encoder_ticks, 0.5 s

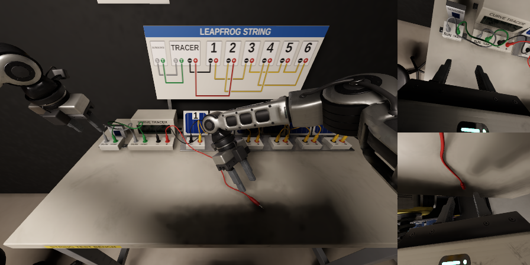R joints 98 12 -121 78 119 -106 18, 375 -147 63, -53 -47 -70, 66 -75 0, 45. L joints 117 69 -108 106 89 -78 36, 482 342 193, 37 -1 -93, 0 -100 0, 56. Torso joints 433. Base. Head 0 37. Camera 127 0 440, 80 0 -60, 0 -100 0
3160,2182,670,2941,3402,840,2253,45,3382,2838,825,3256,3058,1166,2463,56,433,0,0,2048,2048,2468

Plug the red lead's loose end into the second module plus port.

3154,2182,669,2938,3397,846,2253,45,3408,2852,850,3152,3123,1052,2337,60,433,0,0,2048,2048,2468
